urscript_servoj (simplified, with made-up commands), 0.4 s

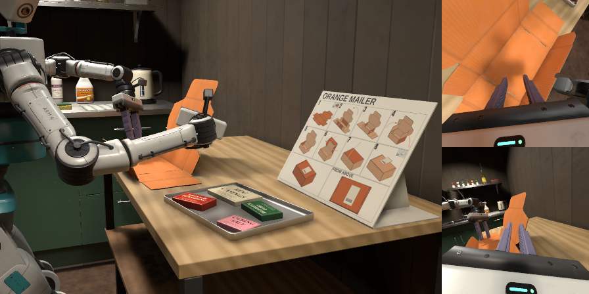R joints 16 51 -4 87 137 -62 -59, 542 -271 1010, 48 88 2, 83 -44 -34, 19. L joints 92 39 -96 100 106 -62 4, 463 56 892, -1 -45 -89, -79 -54 29, 44. Torso joints 321. Base. Camera -113 -1413 1169, 53 83 -19, 84 -54 0
right: servoj([0.2731, 0.8966, -0.0695, 1.5165, 2.3905, -1.0793, -1.0275])
right: rq_move(217)
left: servoj([1.5997, 0.6876, -1.6799, 1.7459, 1.8448, -1.0836, 0.0623])
left: rq_move(167)
set_torso([0.321])
set_base([0.000, 0.000, 0.0000])

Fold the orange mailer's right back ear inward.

right: servoj([0.3551, 1.1106, -0.2491, 1.5883, 2.3674, -0.9714, -0.7118])
right: rq_move(223)
left: servoj([1.6892, 0.6024, -1.7647, 1.7832, 1.7134, -1.0849, 0.5006])
left: rq_move(148)
set_base([0.000, 0.000, -0.0004])
